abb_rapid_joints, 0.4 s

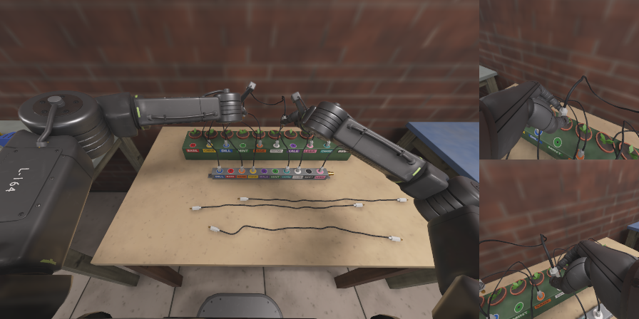R joints 65 46 -60 111 30 -72 118, 625 -151 1080, 50 56 -67, 75 -66 0, 3, tips 12 28 104, 14 49 106, 5 38 52, -9 36 47, -18 35 42. L joints 98 20 -103 88 40 -63 146, 673 -8 1083, 49 -56 -67, -75 -67 0, 3, tips 13 -29 104, 13 -51 105, 6 -38 52, -8 -36 47, -18 -35 42. Torso joints 740. Base. Camera 134 0 1409, 68 1 -73, 1 -100 0
T_ROB_R: MoveAbsJ [64.8,46.4,-60.0,111.2,30.0,-71.6,118.0], vmax, fine, tool0;
T_ROB_R: g_MoveTo 3.4;
T_ROB_R: Set_thumb [12.4,27.7,103.9];
T_ROB_R: Set_index [13.7,49.2,105.5];
T_ROB_R: Set_middle [5.5,38.2,52.3];
T_ROB_R: Set_ring [-8.5,36.3,46.9];
T_ROB_R: Set_little [-18.2,34.8,42.4];
T_ROB_L: MoveAbsJ [98.5,19.6,-102.7,88.4,39.7,-63.2,146.0], vmax, fine, tool0;
T_ROB_L: g_MoveTo 2.6;
T_ROB_L: Set_thumb [13.0,-29.3,103.8];
T_ROB_L: Set_index [12.9,-50.8,105.5];
T_ROB_L: Set_middle [5.6,-38.2,52.2];
T_ROB_L: Set_ring [-8.2,-35.9,46.8];
T_ROB_L: Set_little [-18.3,-35.0,42.4];
Set_torso [739.8];
Set_base [0.0,0.0,0.0];

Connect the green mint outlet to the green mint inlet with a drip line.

T_ROB_R: MoveAbsJ [51.3,41.3,-49.7,113.0,18.5,-76.7,116.8], vmax, fine, tool0;
T_ROB_R: g_MoveTo 0.0;
T_ROB_R: Set_thumb [14.5,48.0,95.6];
T_ROB_R: Set_index [17.2,28.9,96.4];
T_ROB_R: Set_middle [5.5,38.3,52.3];
T_ROB_R: Set_ring [-8.5,36.0,46.3];
T_ROB_R: Set_little [-17.8,34.9,42.3];
T_ROB_L: MoveAbsJ [95.2,18.6,-103.7,86.0,34.8,-61.3,148.2], vmax, fine, tool0;
T_ROB_L: g_MoveTo 0.0;
T_ROB_L: Set_thumb [12.6,-39.7,100.1];
T_ROB_L: Set_index [14.3,-39.0,101.6];
T_ROB_L: Set_middle [5.5,-38.3,52.2];
T_ROB_L: Set_ring [-9.1,-35.7,47.0];
T_ROB_L: Set_little [-17.7,-34.2,43.0];
Set_torso [739.0];
